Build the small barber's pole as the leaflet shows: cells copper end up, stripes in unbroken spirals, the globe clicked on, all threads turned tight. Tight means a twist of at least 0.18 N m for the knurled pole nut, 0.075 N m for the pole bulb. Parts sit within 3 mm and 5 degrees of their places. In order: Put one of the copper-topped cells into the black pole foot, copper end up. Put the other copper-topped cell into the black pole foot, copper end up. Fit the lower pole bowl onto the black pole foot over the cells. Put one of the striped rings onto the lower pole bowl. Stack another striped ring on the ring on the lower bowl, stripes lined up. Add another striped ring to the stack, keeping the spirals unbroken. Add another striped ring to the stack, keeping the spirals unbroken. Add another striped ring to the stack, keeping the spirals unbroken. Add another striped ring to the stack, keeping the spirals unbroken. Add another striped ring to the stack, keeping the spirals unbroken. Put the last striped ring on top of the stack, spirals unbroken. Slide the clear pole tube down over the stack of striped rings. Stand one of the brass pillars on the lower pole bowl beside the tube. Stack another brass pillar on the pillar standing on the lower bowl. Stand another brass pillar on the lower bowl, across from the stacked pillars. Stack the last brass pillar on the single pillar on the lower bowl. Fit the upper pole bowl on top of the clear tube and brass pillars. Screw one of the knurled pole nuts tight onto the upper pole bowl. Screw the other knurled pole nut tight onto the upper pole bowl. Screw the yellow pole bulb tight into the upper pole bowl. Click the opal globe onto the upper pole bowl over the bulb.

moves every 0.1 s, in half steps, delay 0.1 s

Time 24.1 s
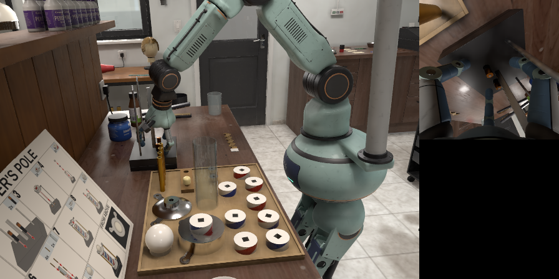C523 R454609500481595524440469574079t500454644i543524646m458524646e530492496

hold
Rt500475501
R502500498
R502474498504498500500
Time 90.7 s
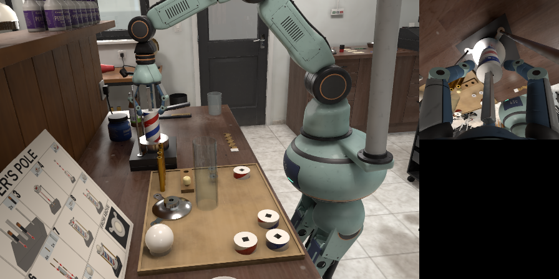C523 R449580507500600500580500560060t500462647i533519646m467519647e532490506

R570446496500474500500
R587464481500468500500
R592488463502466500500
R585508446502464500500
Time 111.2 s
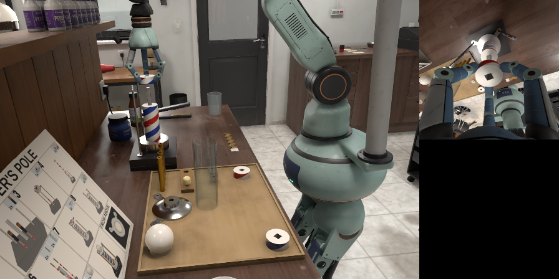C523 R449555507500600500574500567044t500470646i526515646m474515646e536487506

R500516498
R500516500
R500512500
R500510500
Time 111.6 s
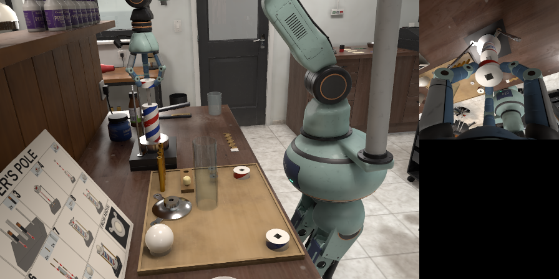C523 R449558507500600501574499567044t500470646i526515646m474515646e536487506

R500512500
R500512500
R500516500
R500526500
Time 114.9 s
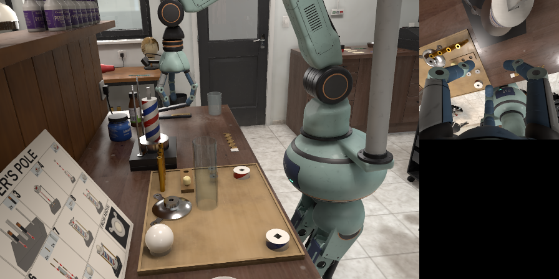C523 R474572493500600501567499574060t500462646i533519646m467519646e554476502

R586556454500490500500
R584554456500490500500
R584554454498490498500
R584554454498490498500
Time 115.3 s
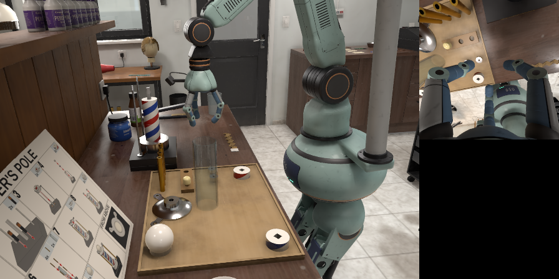C523 R493584483499600501561500579060t500462646i533519646m467519646e563473501

R584554454498490500500
R586554454498492500500
R580560458498492498500
R568570464498492498500
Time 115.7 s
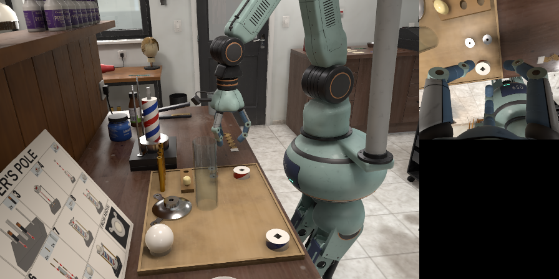C523 R512596473499600500555500583060t500462646i533519646m467519646e568472499

R547572474498494500500
R521566487
R504544496
R500520500
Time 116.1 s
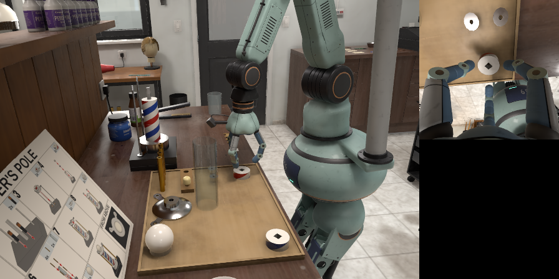C523 R521611468499600500552500585060t500462646i533519646m467519646e562474494

hold
hold
R500500500
R500508500500498498500
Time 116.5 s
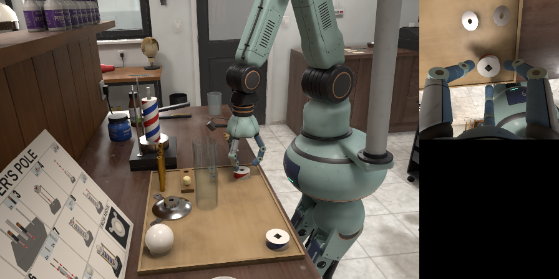C523 R521612468499600500552501585060t500462646i533519646m467519646e560475493

R500522500
R500532498
R500534498
R500526498
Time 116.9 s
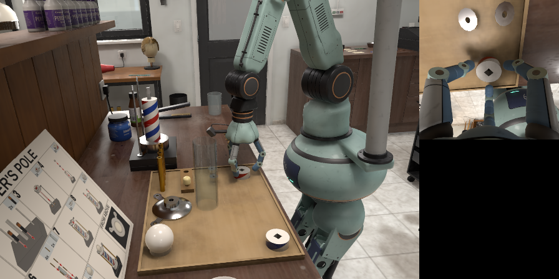C523 R521617468500600500552500586060t500462646i533519646m467519646e556477490

R500512500
hold
hold
R500500500
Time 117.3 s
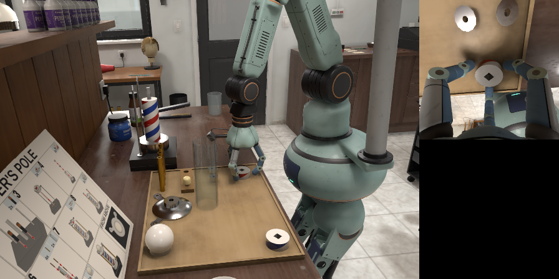C523 R521620468500600499552500586060t500462646i533519646m467519646e553478489

Rt500505500i496498500m504497500
hold
Rt500505500i496498500m504498500
Rt500505500i496498500m504498500
Rt500505500i496498500m504498500
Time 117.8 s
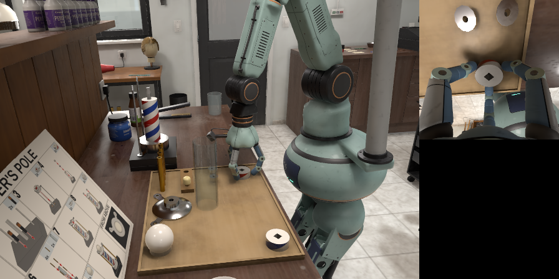C523 R521620468500600499552500586051t500467646i529517646m471517646e553478489

Rt500502500i496498500m504498500
Rt500502499i497498499m503498499
Rt500507498i491495497m509495497
Rt500513496i485491494m515491494
Rt500514495i484490493m516490493
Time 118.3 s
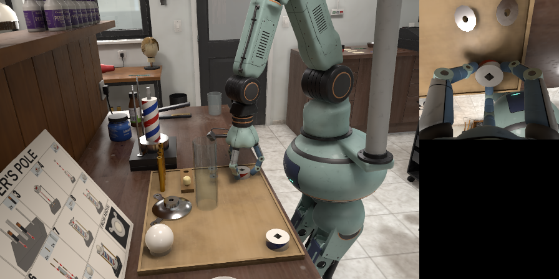C523 R521620468500600499552500586045t500470646i527516646m473515646e553478489

R500496500
R500482500
R498462500500498500500
R488438507502492500500
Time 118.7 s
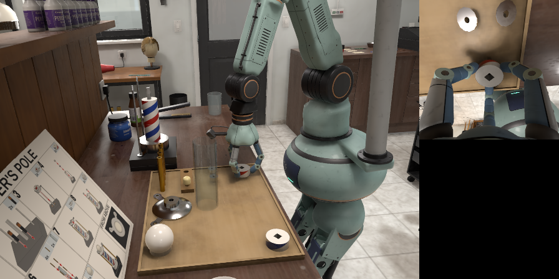C523 R521617468500600499551500586044t500470646i526515646m474515646e555478490

R475420515502484500500
R453420526500480500500
R434428537500478500500
R422434542502474500500
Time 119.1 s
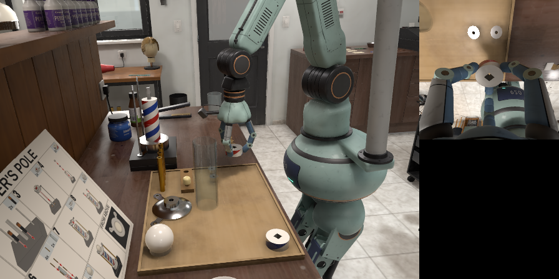C523 R513600472500600500541501591044t500470646i526515646m474515646e565473497

R420436542502472498500
R422436542502472500500
R424436542502472500500
R424434542502470500500
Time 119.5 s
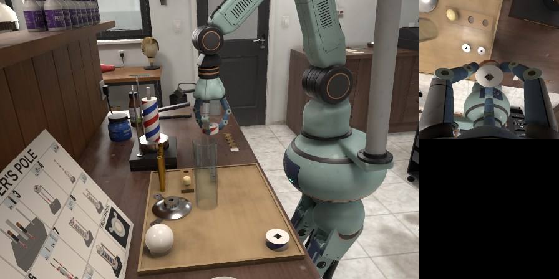C523 R496586481500600500521500598044t500470646i526515646m474515646e565473500

R422436542500470500500
R422436540500470500500
R422436540502472500500
R422436542502472502500
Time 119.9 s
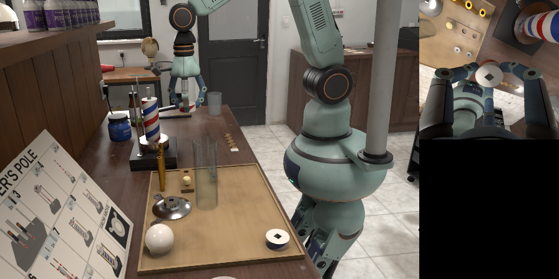C523 R478571491501600500498500600044t500470646i526515646m474515646e559474502

R424438542502472502500
R424436542502474500500
R424438540500474500500
R424446540500476500500
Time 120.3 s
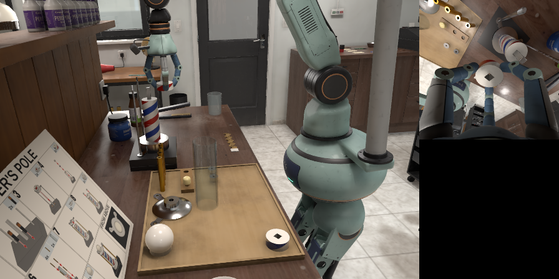C523 R461557500501600501477500597044t500470646i526515646m474515646e548479503

R428460538500480500500
R453498524500486500500
R481528511502492502500
R494524502
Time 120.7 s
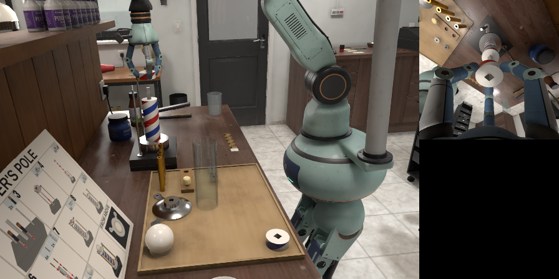C523 R449553507502600500464500593044t500470646i526515646m474515646e536487506

R500508498
hold
hold
R500510500498500500500
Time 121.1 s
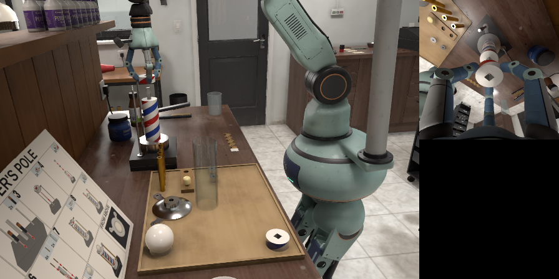C523 R448555507501600501463499593044t500470646i526515646m474515646e535487506

R500518500496502498500
R500518500
R500516500
R500514500
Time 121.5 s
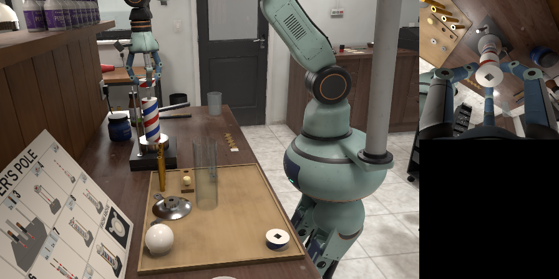C523 R448558507502600499464501593044t500470646i526515646m474515646e535487506

R500512500
R500510500
R500512500
R500524500
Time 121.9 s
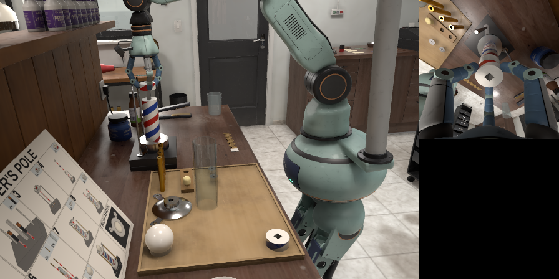C523 R448561507502600499464501593044t500470646i526515646m474515646e534488506

R500534500
R500534500
R500528500
R500516500
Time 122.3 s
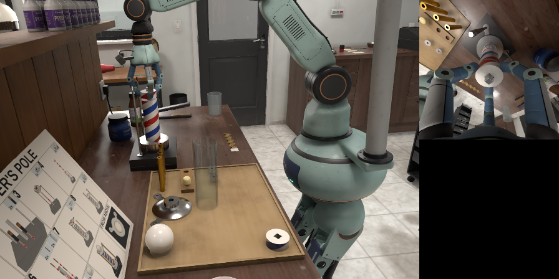C523 R449568507502600499464501593044t500470646i526515646m474515646e534488506

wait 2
Rt500506498i492495497m508495497
Rt500500501i499500500m501500500
Rt500498500i502501500m498501500
Rt500496500i503502500m497502500
Rt500494499i505503500m495503500
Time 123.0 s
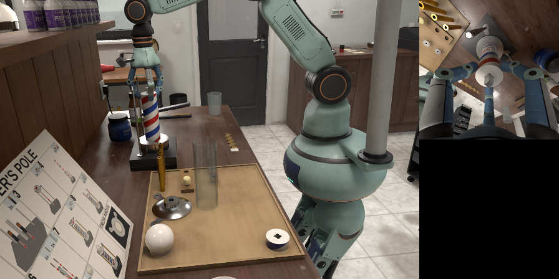C523 R449569507502600499464501593048t500468647i528516646m472516646e533488506

Rt500494500i505503500m495503500
Ri503502500
Rt500499500
hold
hold
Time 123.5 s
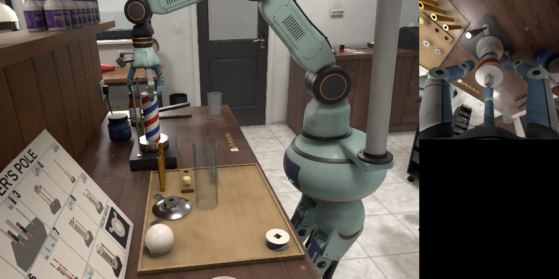C523 R449569507502600499464501593060t500462646i533519646m467519646e533489506

R502484500
R504458496498498500500
R517450477498496500500
R539464448500494500500
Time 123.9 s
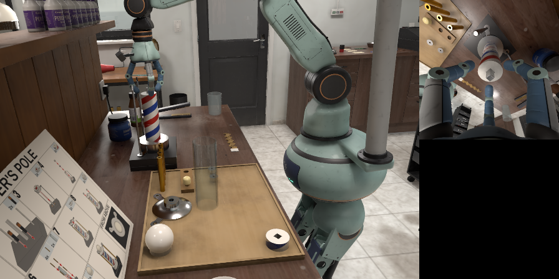C523 R449563506501600498463502593060t500462646i533519646m467519646e534488506

R554482423500494500500
R562498415500494500500
R564508413500492500500
R564510413500492500500
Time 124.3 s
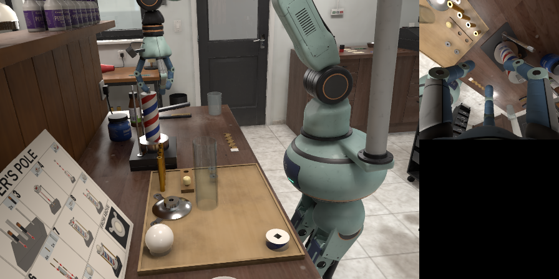C523 R461560489501600499459501591060t500462646i533519646m467519646e544481501

R562508415498492500500
R562508415498490498500
R564510413500490498500
R564510413500490500500
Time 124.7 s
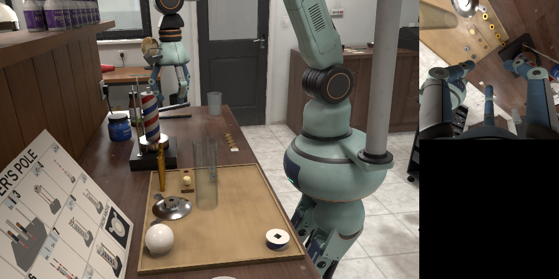C523 R475562470501600499452501588060t500462646i533519646m467519646e554477497

R562510413498490500500
R562510415498492498500
R562510415498492498500
R564508413498490500500
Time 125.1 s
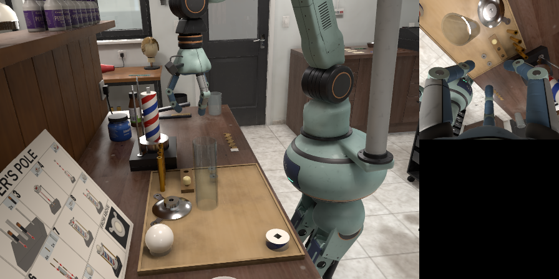C523 R489564451501600500446501584060t500462646i533519646m467519646e560475493

R562508415498490500500
R560510415498490498500
R562510413500490498500
R562510415500490500500
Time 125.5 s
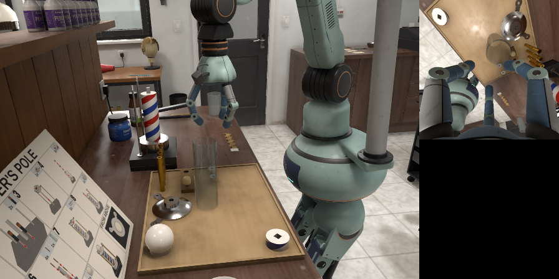C523 R503567432500600500440501580060t500462646i533519646m467519646e564474488

R564512413498490500500
R562516415498490498500
R560526417498490498500
R556540419498490500500
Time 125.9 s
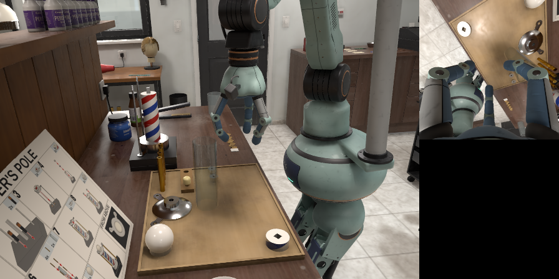C523 R517570413500600500434500575060t500462646i533519646m467519646e565476481

R552554425498492500500
R547566433498492500500
R537580446498492500500
R530594458498492500500
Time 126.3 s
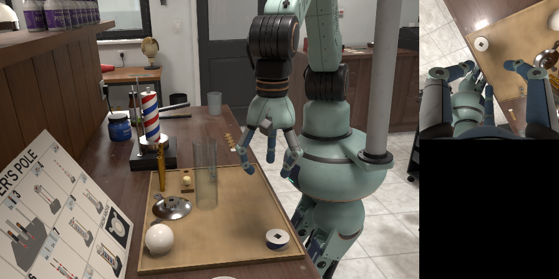C523 R528582397500600500429500570060t500462646i533519646m467519646e564480469

R521600471498492500500
R511600481498494500500
R504590492500496500500
R500570498500496500500
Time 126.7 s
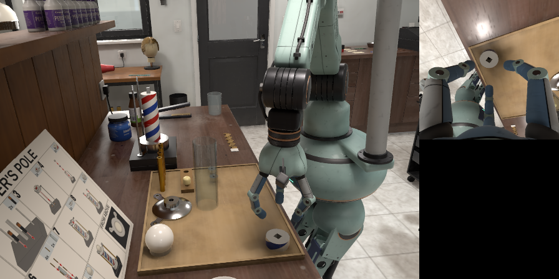C523 R532604392500600500425500567060t500462646i533519646m467519646e561488457

R500546500
R500518502498500500500
hold
hold
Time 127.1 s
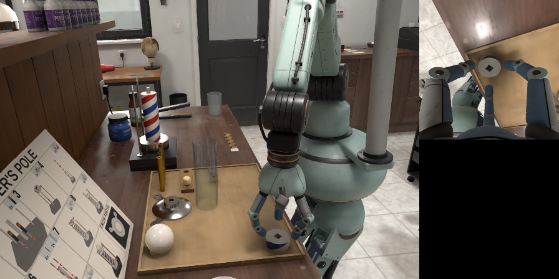C523 R532612392500600499425500566060t500462646i533519646m467519646e559492453

hold
R500516500
R500532500
R498538500
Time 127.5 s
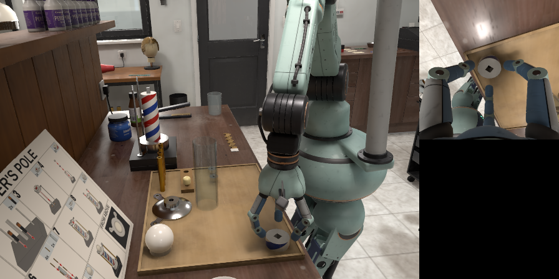C523 R532614392500600499425500566060t500462646i533519646m467519646e558493453

R498532500
R500520500
hold
hold
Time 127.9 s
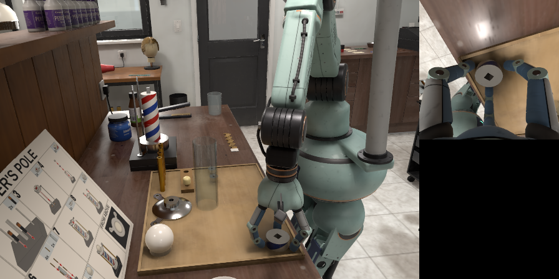C523 R532620392500600499425500566060t500462646i533519646m467519646e557496450

R500500500
Rt500504500i496498500m504498500
hold
Rt500504500i496498500m504498500
Rt500504500i497498500m504498500
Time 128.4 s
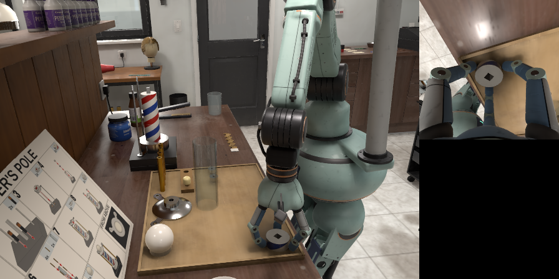C523 R532620392500600499425500566053t500466646i530518646m470518646e557496450

Rt500504500i497498500m504498500
Rt500504500i497498500m504498500
Rt500499500i497498500m499500500
Rt500504499i495497499m505497499
Rt500510497i489493496m512493496
Rt500514495i485491493m518490493
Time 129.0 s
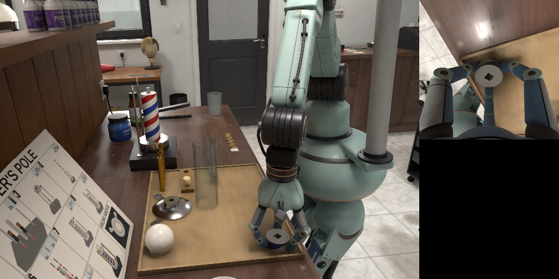C523 R532620392500600499425500566046t500469646i526516646m473516647e557496450

R500498500m516490493
R500482500i485491494
R500460502
R500436504500502500500
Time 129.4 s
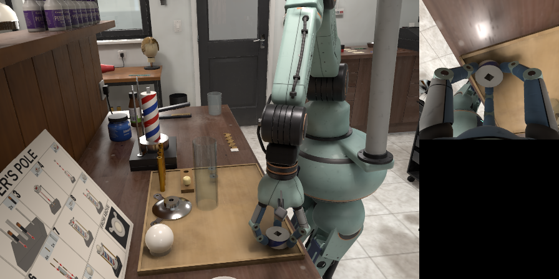C523 R532617392500600499425500566044t500470646i526515646m474515646e557495450

R496416506502506500500
R491404513502508498500
R485404523500510498500
R478406533500510500500
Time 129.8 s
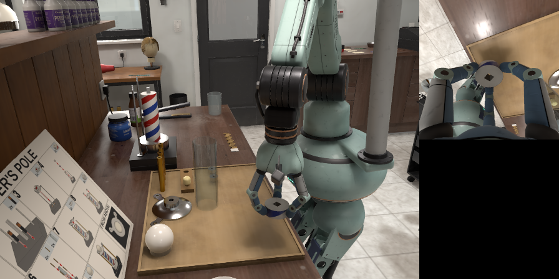C523 R530598394500600499428501569044t500470646i526515646m474515646e561487459

R470412542502510500500
R461420552502510500500
R453430563502512500500
R450444573502512500500
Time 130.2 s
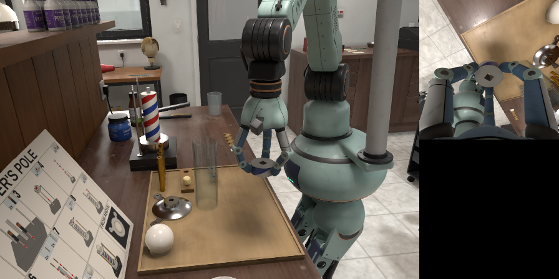C523 R523579404500600499434500575044t500470646i526515646m474515646e563480471

R446454577500512500500
R442464577500512500500
R442472579502512500500
R440476583502512500500
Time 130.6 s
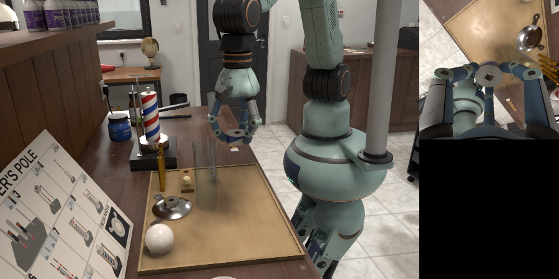C523 R511570421500600499441501581044t500470646i526515646m474515646e564476482

R440478583502512500500
R440480583502514500500
R438478583502514502500
R440478581502512502500
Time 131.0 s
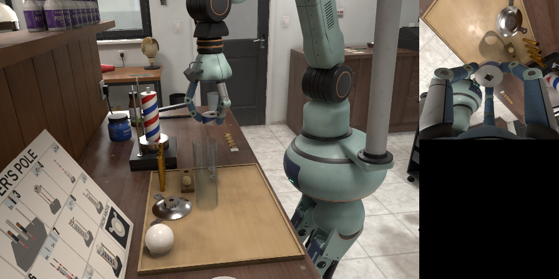C523 R497565440501600499450501586044t500470646i526515646m474515646e563474490

R440478581502512500500
R440478583502512500500
R438478583502512502500
R438478583502512502500
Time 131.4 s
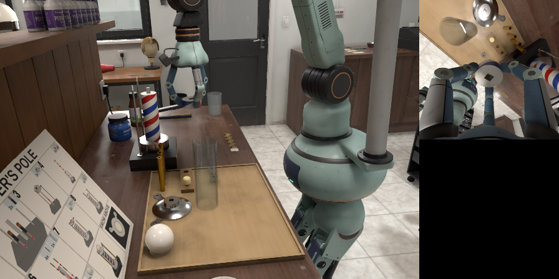C523 R484560458501600499458501591044t500470646i526515646m474515646e561474494

R440478583502512500500
R440478581502512500500i485493494
R440480581502512500500
R438478583502512502500
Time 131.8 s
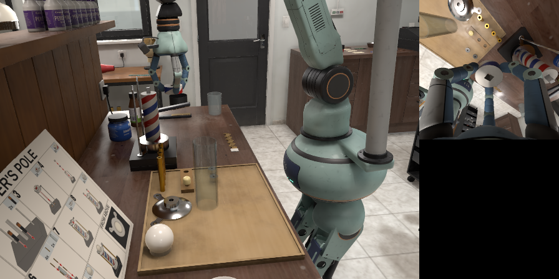C523 R471555476501600499466501594044t500470646i526515646m474515646e555476497

R440478583502512502500
R440478583502510500500
R440480581502510500500
R444494575500508502500
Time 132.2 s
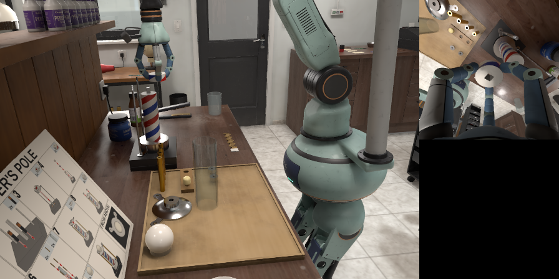C523 R457550495501600500474500597044t500470646i526516646m474515646e545481502

R451508567500508502500
R470524542502506500500
R487532517
R498522502
